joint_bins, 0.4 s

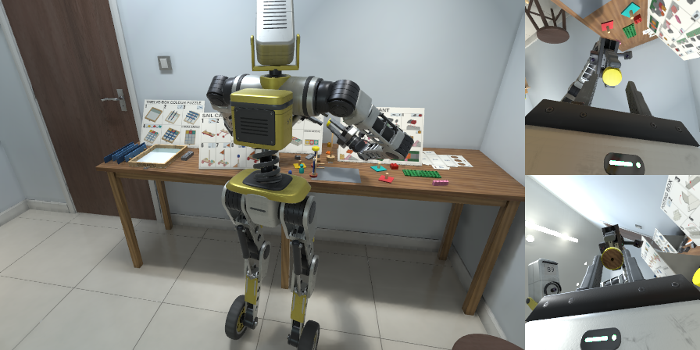R joints 39 40 -69 73 16 70 -70, 469 -98 245, 18 84 51, 50 37 -79, 37. L joints 44 18 -40 90 -91 68 102, 471 -57 265, 0 -90 -43, 87 -21 45, 51. Torso joints 457. Base. Camera -889 -400 643, 81 40 -44, 43 -90 -3

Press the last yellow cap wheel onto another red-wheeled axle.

128 128 128 128 128 128 128 0 128 116 119 119 120 119 127 118 128 128 128 128
